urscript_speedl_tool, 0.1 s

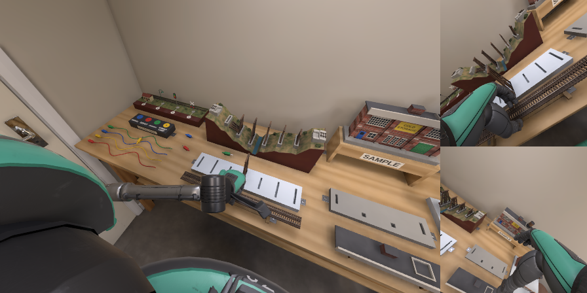R 435 169 145, 0 100 0, 41 0 91, 96, tips 15 -12 123, 21 106 124, 4 106 125, -13 107 122, -28 104 102. L 44 499 249, 2 100 1, -42 2 -91, 30, tips 15 -24 125, 24 -68 126, 6 -69 125, -10 -43 56, -22 -42 51. Base. Head 24 46. Camera 1437, -1 73 68, 100 1 0

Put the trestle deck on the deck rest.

speedl(in_tool([0.000, 0.000, 0.000, 0.00, 0.00, 0.00]), a=5) # right
rq_move(0) # right
set_thumb([0.000, 0.000, 0.000]) # right
set_index([0.000, 0.000, 0.000]) # right
set_middle([0.000, 0.000, 0.000]) # right
set_ring([0.000, 0.000, 0.000]) # right
set_little([0.000, 0.000, 0.000]) # right
speedl(in_tool([-0.005, 0.004, 0.059, 0.00, 0.00, 0.00]), a=5) # left
rq_move(216) # left
set_thumb([0.000, 0.000, 0.000]) # left
set_index([0.000, 0.000, 0.000]) # left
set_middle([0.000, 0.000, 0.000]) # left
set_ring([0.000, 0.000, 0.000]) # left
set_little([0.000, 0.000, 0.000]) # left
set_base([0.000, 0.000, 0.00])
set_head([0.00, 0.00])
